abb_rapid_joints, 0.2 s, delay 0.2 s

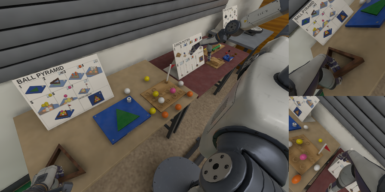R joints 18 139 -55 129 -35 9 150, 337 -487 258, 0 0 -100, 100 0 0, 96, tips 15 -12 123, 21 106 124, 4 106 125, -13 107 122, -28 104 102. L joints 23 71 -43 84 96 -37 -37, 513 457 18, 0 0 -100, -86 50 0, 20, tips 15 -30 124, 23 -65 125, 5 -64 124, -10 -40 66, -21 -39 60. Torso joints 724. Base. Camera 189 355 691, 37 -56 -74, -80 -60 6
T_ROB_R: MoveAbsJ [18.3,139.3,-55.3,128.8,-34.5,9.0,149.9], vmax, fine, tool0;
T_ROB_R: g_MoveTo 96.0;
T_ROB_R: Set_thumb [14.9,-12.0,123.1];
T_ROB_R: Set_index [21.1,105.6,124.2];
T_ROB_R: Set_middle [3.9,106.3,125.3];
T_ROB_R: Set_ring [-12.6,106.7,121.6];
T_ROB_R: Set_little [-28.1,104.4,102.2];
T_ROB_L: MoveAbsJ [22.9,71.1,-43.1,83.9,96.4,-37.5,-36.9], vmax, fine, tool0;
T_ROB_L: g_MoveTo 19.6;
T_ROB_L: Set_thumb [15.3,-29.7,124.1];
T_ROB_L: Set_index [23.3,-64.5,124.6];
T_ROB_L: Set_middle [5.4,-64.2,124.4];
T_ROB_L: Set_ring [-9.8,-40.2,66.1];
T_ROB_L: Set_little [-21.5,-39.1,59.6];
Set_torso [723.9];
Set_base [0.0,0.0,0.0];

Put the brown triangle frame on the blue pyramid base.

T_ROB_L: g_MoveTo 0.0;
T_ROB_L: Set_thumb [19.1,-57.5,116.5];
T_ROB_L: Set_index [20.9,-48.6,119.2];
T_ROB_L: Set_middle [4.8,-48.5,116.0];
T_ROB_L: Set_ring [-9.8,-39.6,66.0];
T_ROB_L: Set_little [-21.3,-39.1,60.0];
Set_base [0.0,-0.1,0.0];
